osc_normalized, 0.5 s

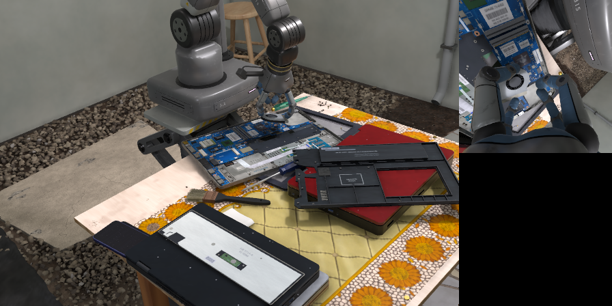R 279 10 798, -36 14 -92, -7 98 18, 38, tips 0 -40 123, 10 0 116, 0 11 116, -52 0 123. Camera 1120 -898 1410, -64 57 -52, 70 71 -7

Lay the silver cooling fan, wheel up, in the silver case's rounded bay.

[-0.043, 0.371, -0.045, 0.254, 0.144, 0.511, 0.63, 0.000, 0.000, 0.000, 0.000, 0.000, 0.000, 0.000, 0.000, 0.000, 0.000, 0.000, 0.000]
